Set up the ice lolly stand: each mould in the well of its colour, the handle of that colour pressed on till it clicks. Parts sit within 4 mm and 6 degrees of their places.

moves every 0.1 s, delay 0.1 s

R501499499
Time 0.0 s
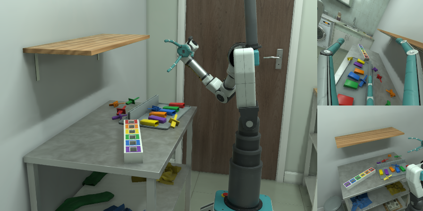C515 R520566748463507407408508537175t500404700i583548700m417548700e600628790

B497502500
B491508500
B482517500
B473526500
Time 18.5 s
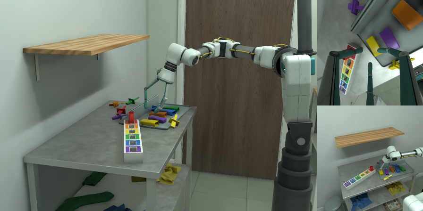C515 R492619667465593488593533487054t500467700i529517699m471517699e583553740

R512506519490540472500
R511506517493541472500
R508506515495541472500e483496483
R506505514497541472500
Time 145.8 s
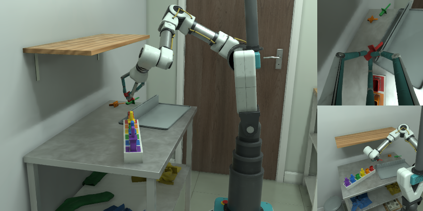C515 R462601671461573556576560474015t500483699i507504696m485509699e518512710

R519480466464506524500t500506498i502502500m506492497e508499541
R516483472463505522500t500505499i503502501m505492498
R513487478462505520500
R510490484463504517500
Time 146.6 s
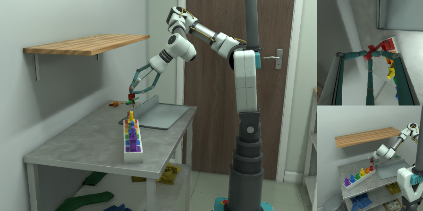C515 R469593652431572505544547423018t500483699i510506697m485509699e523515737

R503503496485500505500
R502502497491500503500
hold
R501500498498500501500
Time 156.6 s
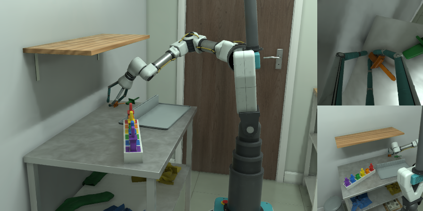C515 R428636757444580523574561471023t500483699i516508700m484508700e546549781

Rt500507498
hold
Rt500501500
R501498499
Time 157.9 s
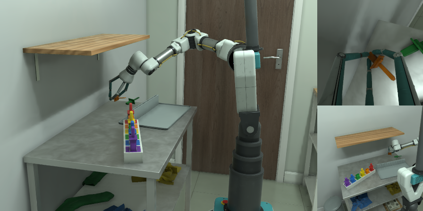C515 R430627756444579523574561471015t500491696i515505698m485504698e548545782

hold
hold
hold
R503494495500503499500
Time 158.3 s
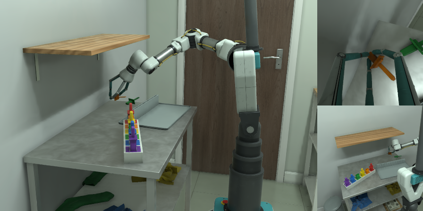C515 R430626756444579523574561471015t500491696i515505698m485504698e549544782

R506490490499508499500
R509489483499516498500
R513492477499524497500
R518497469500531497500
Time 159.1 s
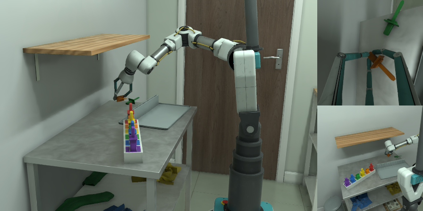C515 R439625745460581543557558443015t500490696i515505698m485504698e535540770

R525510462509538505500
R519512470510533506500t500502499
R515513477510527506500i486497496
R510516484508519504500
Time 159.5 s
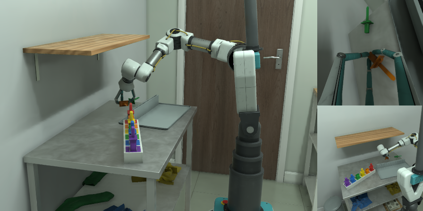C515 R448629734481574564525567430014t500491696i515505698m485504698e521543754

R506518490505511503500t500501500i489498497m511498497
R504517495i496499499m504499499
R502513498t500499500i501500500m499500500
R502508499t500498500i501501500m499501500
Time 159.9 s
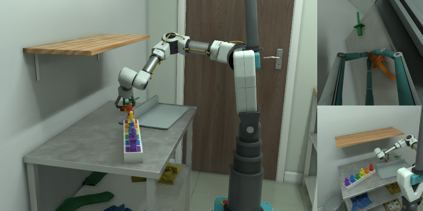C515 R450634731487570570514572431015t500491696i516505698m485505699e516548745

Rt500498500i501501500m499501500
Rt500497500i502501500m498501500
Rt500496500i503502500m497502500
Rt500495501i502502500m497503500
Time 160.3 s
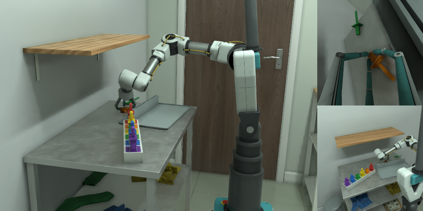C515 R451635731487570570513572432021t500487696i518506698m482506699e515549745

Rt500494502i501503500m498504500
Rt500494503i500503501
R500496499t500495502m499503501
R500493498t500496501i501502501
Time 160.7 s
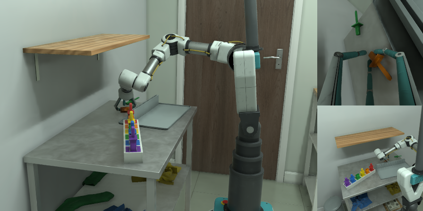C515 R451636731487570570513572431031t500480699i520510699m480510699e515549745

R501485496
R501477494499501501500e501487499
R496473496496502504500
R490474501491503509500
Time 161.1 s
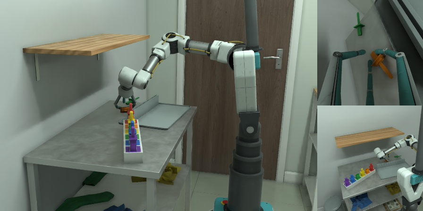C515 R450631730487570570513571431034t500477699i521511700m479512700e516547745

R486481508483505515500
R485488514477507520500
R485493518472510523500
R486496520469511523500
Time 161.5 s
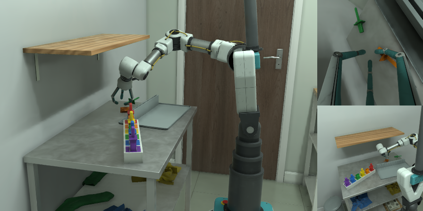C515 R446627732479579558498559419034t500477699i521511700m479512700e520544753

R488499522467513521500e546513557
R490501522465513519500
R492501522464514516500
R495502521463515513500
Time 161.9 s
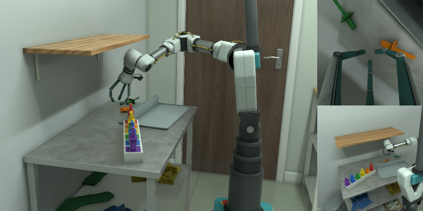C515 R441628737466589531477524406034t500477699i521511700m479512700e533548770

R498503519463516509500
R501503517462516505500
R504502513462516501500
R506501510462516497500e530512519
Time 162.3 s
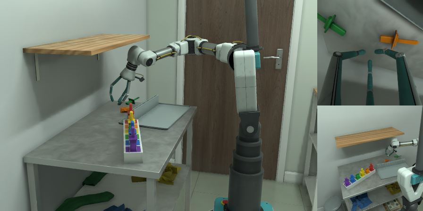C515 R440629741461592501460484410034t500477699i521511700m479512700e547554783

R508500506462515492500
R509498502463515489500
R510498498464514485500
R511497495466512481500
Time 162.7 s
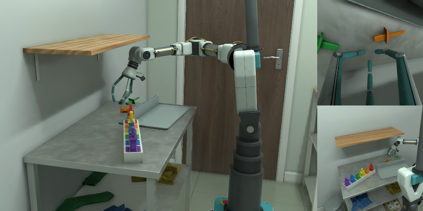C515 R442630741466589470443455431034t500477699i521511700m479512700e555557788

R510495493467511478500
R510495491469509477500
R509494490472508476500
R509495490475506477500
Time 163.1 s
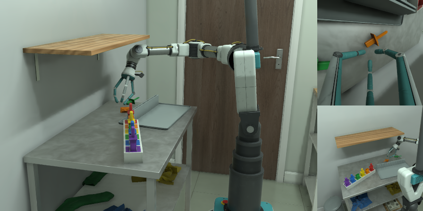C515 R446629738480580444425451456034t500477699i521511700m479512700e553561787

R507495489479504479500e472509481
R506496490482503481500
R506496490487502485500
R506496491491501488500
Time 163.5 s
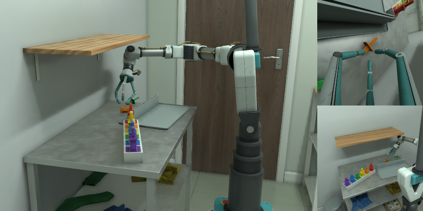C515 R449627735493570429414459469034t500477699i521511700m479512700e546564782

hold
R503498496497500496500
R502498497
hold
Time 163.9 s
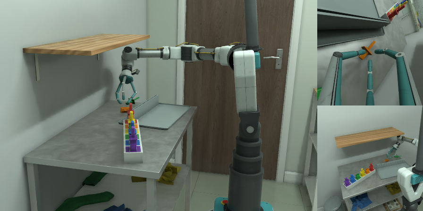C515 R450626732499564423410466473034t500477699i521511700m479512700e543565779

hold
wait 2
R501502499500496501500
R500505498500492503500
R500508497500488503500
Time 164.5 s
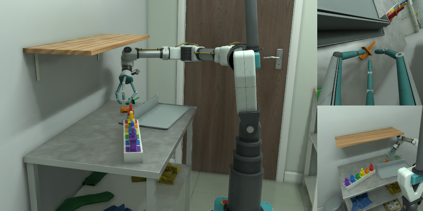C515 R451626732500563423411466471034t500477699i521511700m479512700e542565779

R500509497500487504500
R501512497500488503500
R501514497500490503500
R501516497
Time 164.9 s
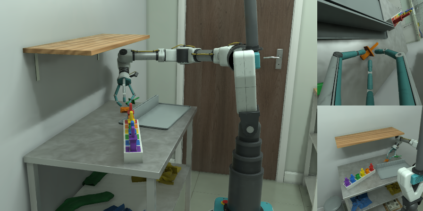C515 R451630732508563423416462460034t500477699i521511700m479512700e536567773

R501514496
R502512496
R502509497
R502506498
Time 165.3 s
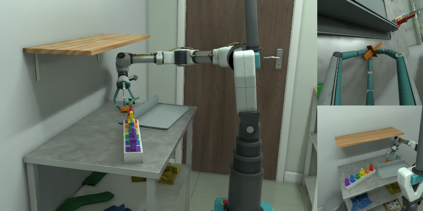C515 R451635731510563423418461457034t500477699i521511700m479512700e533570770

hold
R502500499500500500500
Rt500502501i499500500m503499500
Rt500508501m508496500
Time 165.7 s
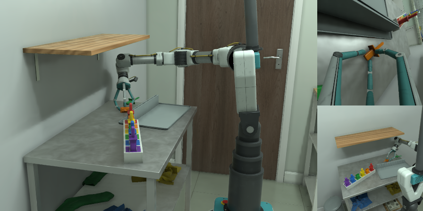C515 R451636731510563423418461457035t500477699i521512700m479512700e533571770

Rt500512500m511494500
R501498498t500501499i495497499m503498499
Rt500503497i489493497m506494496
Rt500504497i487493496m508492495
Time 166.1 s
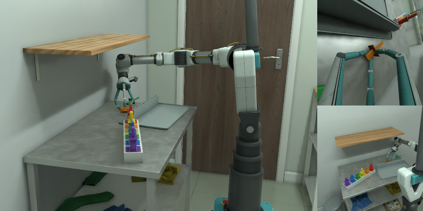C515 R451636731510563423418461457027t500483700i521512700m485511701e533571770

Rt500509497i486493496m510493496
R501494499m508493497
R501489500t500509498m507491497
R501481501i498498500m508490497e497490498
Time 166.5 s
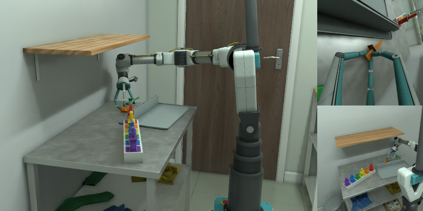C515 R451635731510563423418461457015t500483698i507504696m487511699e533571770

R502476501m508489497
R502475501m508488496
R501476501i498499499
R501483500m509488496
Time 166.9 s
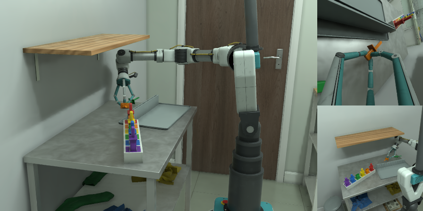C515 R451629732510563423418461457015t500483699i506504696m487510699e533568771

Rt500509497m509487495
Rt500510497
Ri498499499m509487495
Rm510486495
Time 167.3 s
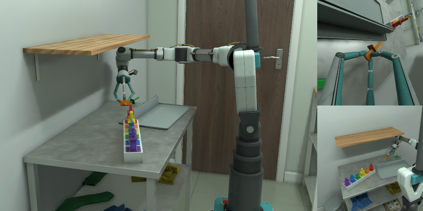C515 R451626732510563423418461457014t500483699i506504696m486510699e534566771

hold
Rt500511497i498499499m510485495
hold
Ri498499499m511484494
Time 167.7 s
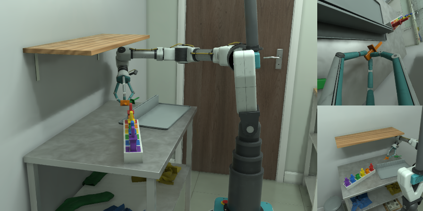C515 R451626732510563423418461457014t500483699i505503695m486509699e534566771

R502498499
hold
hold
R505494495
R508490491500501502500
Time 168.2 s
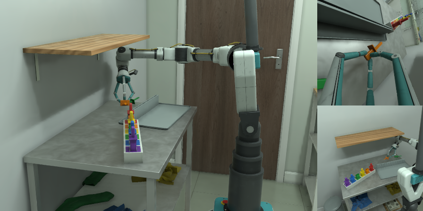C515 R451626732510563423418461457013t500483699i504503695m486509699e534566771

R513487487498503505500i500500501m510484494
R516486484497506509500
R521485479495508513500
R524483472495510518500e563500542
